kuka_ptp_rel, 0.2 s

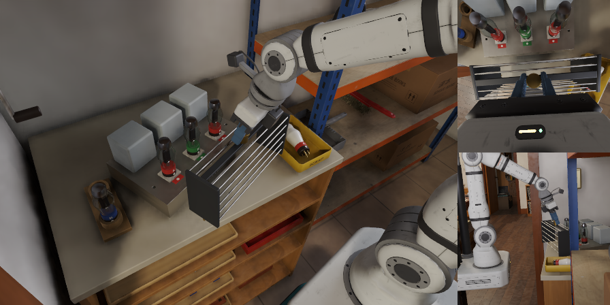R joints -7 -8 130 4 39 -8, 445 58 182, 33 8 -94, 22 -98 -1, 29. Torso joints 403. Camera 89 427 649, 51 -47 -72, -66 -75 3

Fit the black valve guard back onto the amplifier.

PTP_REL {A1 -0.74, A2 -1.10, A3 -6.05, A4 -0.80, A5 6.94, A6 1.58}
GRIP(0.2)
